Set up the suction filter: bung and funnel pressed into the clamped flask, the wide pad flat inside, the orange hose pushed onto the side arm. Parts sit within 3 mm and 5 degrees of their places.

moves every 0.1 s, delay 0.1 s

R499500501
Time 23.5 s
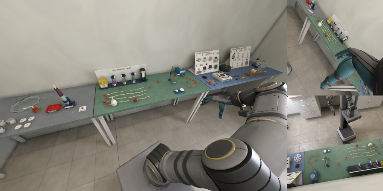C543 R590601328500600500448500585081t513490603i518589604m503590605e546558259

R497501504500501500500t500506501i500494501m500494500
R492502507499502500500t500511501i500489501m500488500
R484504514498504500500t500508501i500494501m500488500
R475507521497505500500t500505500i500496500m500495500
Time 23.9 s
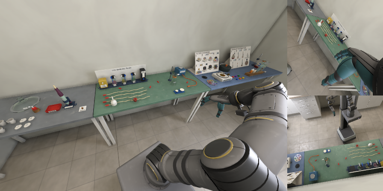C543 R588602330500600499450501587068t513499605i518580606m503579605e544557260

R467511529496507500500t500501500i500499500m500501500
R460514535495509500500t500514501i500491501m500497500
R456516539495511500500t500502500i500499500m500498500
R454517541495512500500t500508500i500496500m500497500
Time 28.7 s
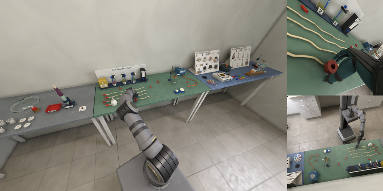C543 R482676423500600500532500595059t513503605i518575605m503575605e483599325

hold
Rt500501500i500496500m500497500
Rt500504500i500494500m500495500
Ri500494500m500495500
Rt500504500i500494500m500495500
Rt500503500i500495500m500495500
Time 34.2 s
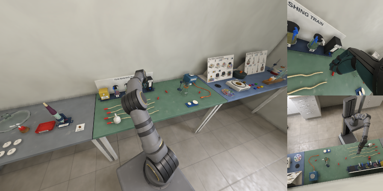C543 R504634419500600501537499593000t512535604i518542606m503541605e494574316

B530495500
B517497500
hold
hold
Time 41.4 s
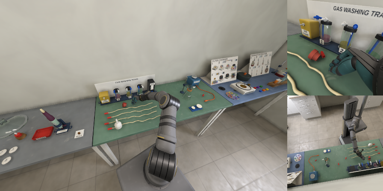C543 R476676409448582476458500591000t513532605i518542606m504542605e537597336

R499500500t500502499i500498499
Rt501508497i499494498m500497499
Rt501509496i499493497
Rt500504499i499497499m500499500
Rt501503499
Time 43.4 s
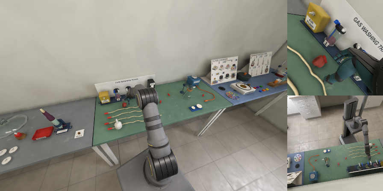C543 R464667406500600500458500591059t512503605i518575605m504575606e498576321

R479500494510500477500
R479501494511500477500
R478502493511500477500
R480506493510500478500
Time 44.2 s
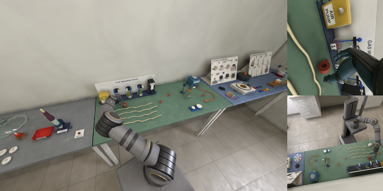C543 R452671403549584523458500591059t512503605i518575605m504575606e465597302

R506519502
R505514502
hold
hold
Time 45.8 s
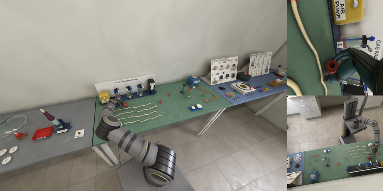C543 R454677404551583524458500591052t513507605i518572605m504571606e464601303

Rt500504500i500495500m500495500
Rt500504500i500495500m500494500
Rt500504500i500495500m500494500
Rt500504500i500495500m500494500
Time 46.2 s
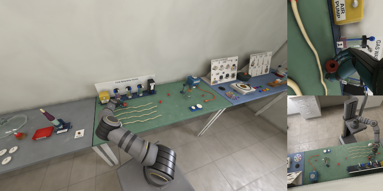C543 R454677404551583524458500591041t513512605i518566605m504564606e464601303

Rt500504500i500495500m500494500
Rt500504500i500495500m500496500
Rt500499500i500495500m500500499
Rt500505499i500497499m500497498
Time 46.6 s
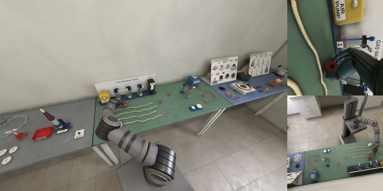C543 R454677404551583524458500591036t513512605i518561606m504561606e464601303

Rt501514498i500493498m500494498
Rt502522495i500489497m500492498
Rt502522495i500488497
R500494500i499487497m500491498
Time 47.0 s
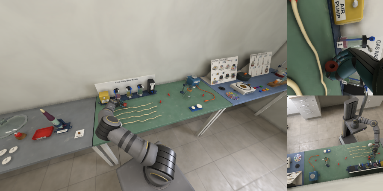C543 R454677404551583524458500591032t513515604i518560605m504560605e464601303

R501487500499500501500
R506479501497500507500t501520496
R512476503494500513500t500517497i500490498m500493498
R518479505490500520500
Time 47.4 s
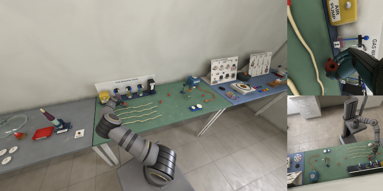C543 R456671404544587521458500591031t513516604i517559605m504559605e468593305

R521486506488500525500t500518496i500489498
R523490506487500528500t501519495i500489497
R523493506487500529500t501520495i499488497m500492497
R523495507487500530500
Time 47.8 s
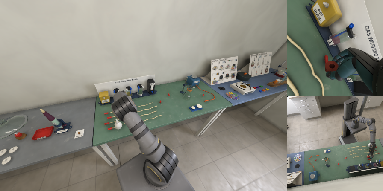C543 R461668405518598507458501591031t513516604i518559605m503559605e483581314

R523498508487500530500
R524501508487500530500
R524504508486500530500
R524508507486500530500
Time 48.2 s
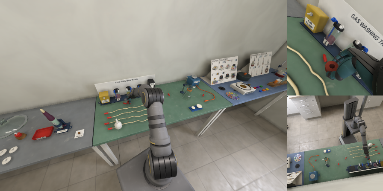C543 R469669407477597489458501591030t513516604i517559605m503558605e520581330

R522510507487500528500
R518513506490500523500
R512516504493500517500
R506516502
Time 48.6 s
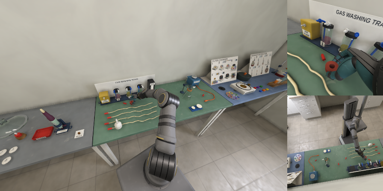C543 R475673409450583476458500591030t513516604i517559605m503558605e536595335

R503514500
R501509500
R500504500
hold
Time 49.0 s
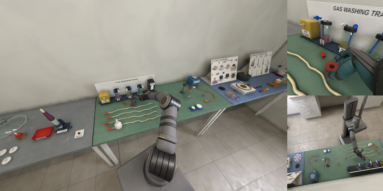C543 R476676409448582475458500591030t513516604i517559605m503558605e538599336

hold
Rt500520495
hold
hold
hold
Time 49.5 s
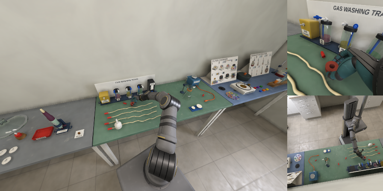C543 R476676409448582475458500591030t512516604i517559605m503559605e538599336

hold
hold
R499500500t500510499i500494499m500496499
Rt501500500i500499500m500499500
Rt500499500i500501500m500501500
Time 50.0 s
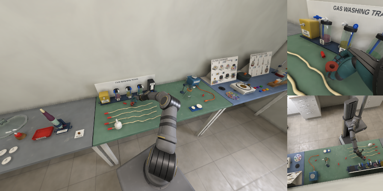C543 R475677409448582475458500591032t512515605i517559605m503559605e538599336

Rt500499500i500502500m500502500
Rt500499500i500502500m500502500
Rt500499500i500502500m500503500
Rt500493500i500509500m500510500
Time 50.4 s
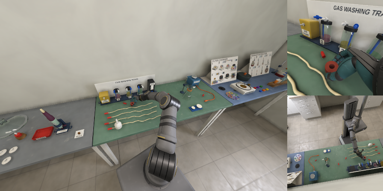C543 R475677409448582475458500591038t512512605i517562606m503562606e538599336

Rt500492500i500510500m500510500
Rt500495500
Rt501499500
R500499499501500499500
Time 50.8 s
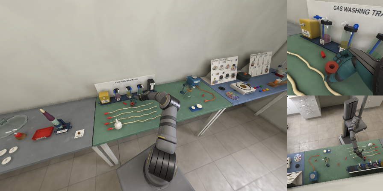C543 R475677409448582475458500591054t512506605i517572606m503571606e538599336

R500499499502500495500i501500500
R499499499505500489500
R497499499507500483500
R496499499510500480500
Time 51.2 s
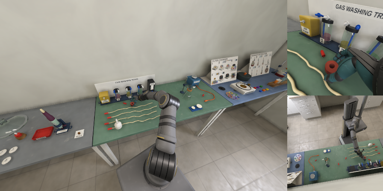C543 R475677409458588480458500591053t513506605i518572606m503572606e534594335

R496499498511500478500
R496499498511500477500
R496498498510500477500
R496498499509500480500
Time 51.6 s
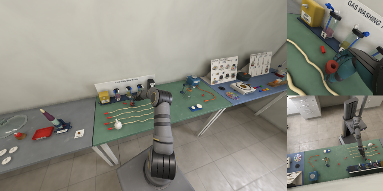C543 R475677408485599493458500591053t513506605i518572606m503572606e520584332

R498498500507500485500
R499499500505500490500
hold
hold
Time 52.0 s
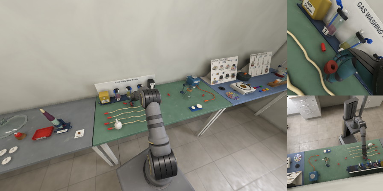C543 R475677409499600500458500591053t513506605i518572606m503572606e509581329

hold
hold
Rt500504500i500496500m501495500
hold
Rt500504500i500496500m500495500
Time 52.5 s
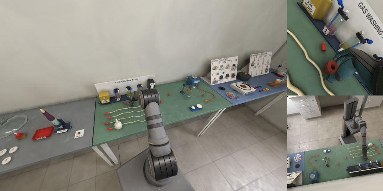C543 R475677409500600500458500591048t513509605i518569606m504568606e509581328

Rt500504500i500495500m500494500
Rt500504500i500495500m500494500
Rt500504500i500495500m500494500
Rt499504500i500494500m500494500
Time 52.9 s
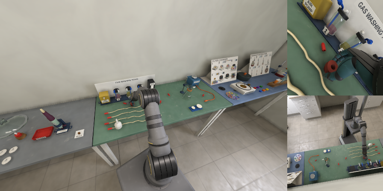C543 R475677409500600500458500591038t513513605i518564606m504562606e509581328

Rt499500500i500494500m500497500
Ri500496500m500500499
Rt501509499i499496499m500497499
Rt502517497i499492498m500495498
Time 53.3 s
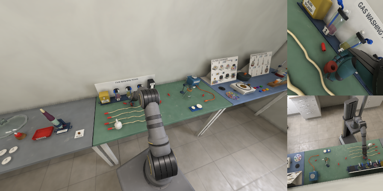C543 R475677409500600500458500591035t513512605i518560606m503560605e509581328

Rt501514498i500494499
R500496500t501514497i500492498m500495498
R500491500m500494499
R501481500500501500500
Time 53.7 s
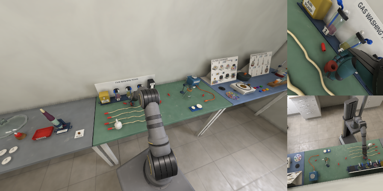C543 R475675409500600500458500591032t513515604i518560605m503559605e509580328

R503471500500502500500i499492498
R510462499500505500500m501495498
R522457498500510499500
R533455498499515499500
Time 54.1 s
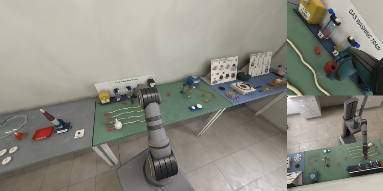C543 R478663408500600500464500593032t513515604i518559605m504559605e508573322

R540456498499518499500
R543457498499520499500t500516497i500491498m500494498
R545458499500521498500t501518496i500490497
R546459500500522498500t501520496i500488497m500493498
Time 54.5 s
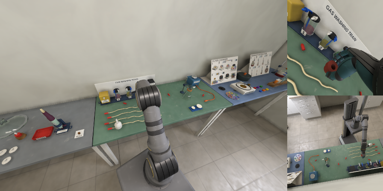C543 R494647408501600499487501599031t513515604i518559605m503559605e507565313

R547460501500523499500
R548462502500524499500
R548464502500524500500
R545467503501523500500
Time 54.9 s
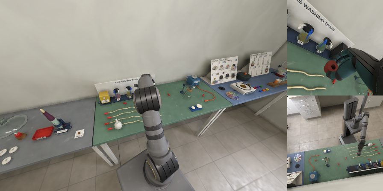C543 R511633408501600499517501598030t513516604i518559605m503559605e506562308

R540473504501521501500t501515497i499490498m500494498
R531480504501517500500t501513497i499492498e496503502
R522487503500512500500t501512498m500495498e496504503
R513492502500507500500
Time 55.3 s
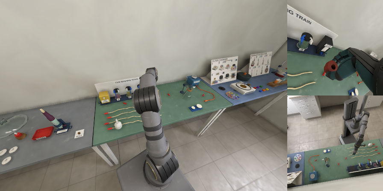C543 R524624409500600500540500592031t513515604i518559605m503558605e506562308

hold
hold
hold
hold
B498495500
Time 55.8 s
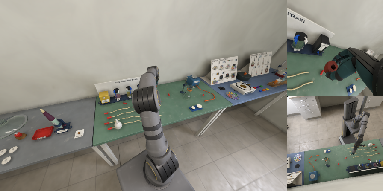C543 R525623409500600500542500591031t513515604i518559605m503558605e506562308

B495487500
B492477500
B490468500
B487460500
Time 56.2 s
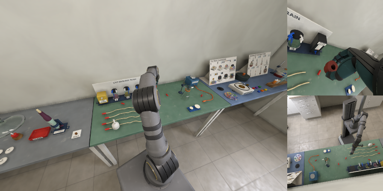C543 R526623410500600500542500591031t513515604i518559605m503558605e504562308

B484453500
R502499500 B482446500
B480441500
B479437500
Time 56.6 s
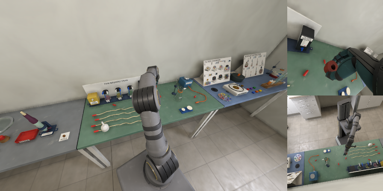C543 R525623409500600500542500591031t513515604i518559605m503558605e506562308

B478435500
B478434500
B478435500
Rt500514497i499493498 B479437500
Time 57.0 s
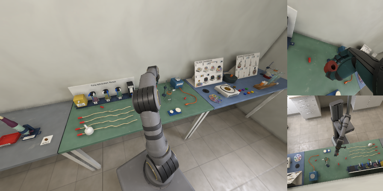C543 R525623409500600500542500591031t513515604i518559605m503558605e506562308

B480440500
R499500500 B481445500
B483451500
B486458500
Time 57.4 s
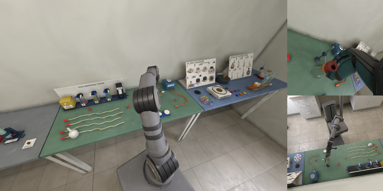C543 R525623409500600500542500591031t513515604i517559605m503559605e505562308

B489465500
B491474500
B494483500
hold
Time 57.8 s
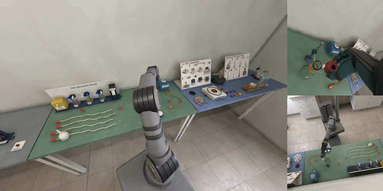C543 R525623409500600500542500591031t513515604i517559605m503559605e505562308

hold
hold
hold
hold
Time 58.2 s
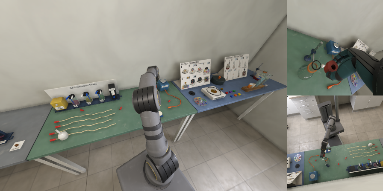C543 R525623409500600500542500591031t513515604i517559605m503559605e506562308

hold
hold
R499502504
R498506508
R496511515
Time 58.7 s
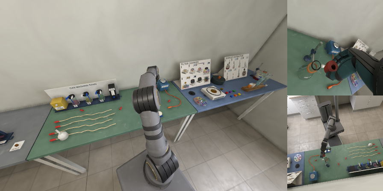C543 R525624411500600500542500591031t513515604i517559605m503559605e505563309

R495515519
R495518520
R497521516
R498519510
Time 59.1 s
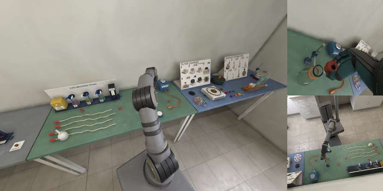C543 R523631417500600500542500591031t513515604i517560605m503559605e504569316

R500514504
R499507501
hold
Rt499513498
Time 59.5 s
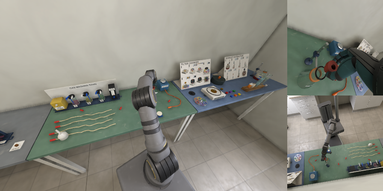C543 R523634418500600500542500591031t513515604i517560605m503559605e504570318

hold
hold
hold
hold
